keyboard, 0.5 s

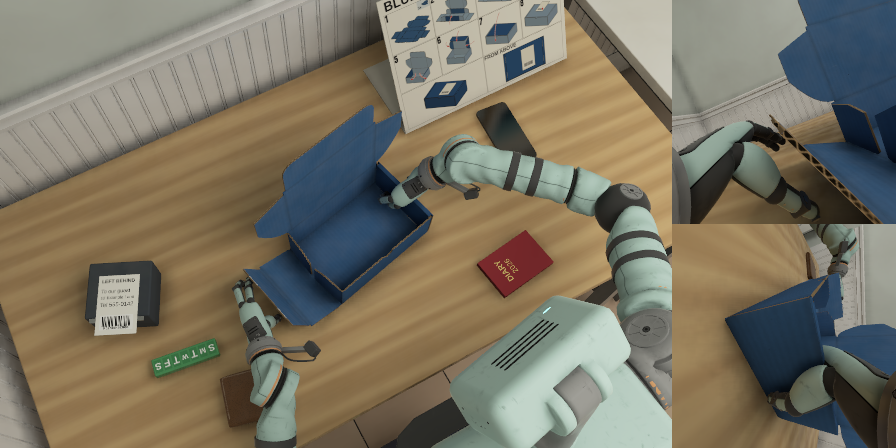R 94 1300 641, -29 86 42, -80 3 -60, 4, tips 13 30 104, 19 46 105, 3 47 104. L -163 1279 411, 6 76 65, 61 48 -63, 79, tips 13 7 104, 18 -85 105, 3 -85 105. Base. Camera 1323, -2 91 41, 100 2 0

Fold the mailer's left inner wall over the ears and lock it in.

R> f3 i2 j1 x4 thumb 1 5 -3 index 0 -3 -2 middle 0 -2 -1 L> d9 f2 w5 i1 q3 j2
